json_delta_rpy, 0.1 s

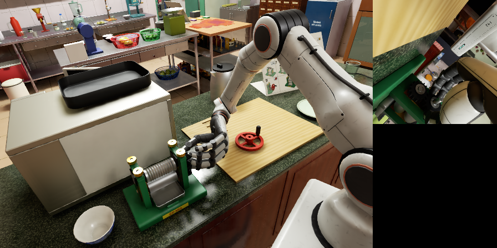R 521 18 115, 30 95 1, -93 30 -20, 37, tips 22 39 176, 30 96 178, 5 97 178, -18 90 173, -39 93 155. Base. Camera 124 412 626, 58 -59 -56, -75 -66 -9

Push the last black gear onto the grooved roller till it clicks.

{"arm": {"grip": 0.28, "ring": {"ring_x": 0.0, "ring_y": 1.0, "ring_z": 0.0}, "little": {"little_x": 0.0, "little_y": 1.0, "little_z": 0.0}}}
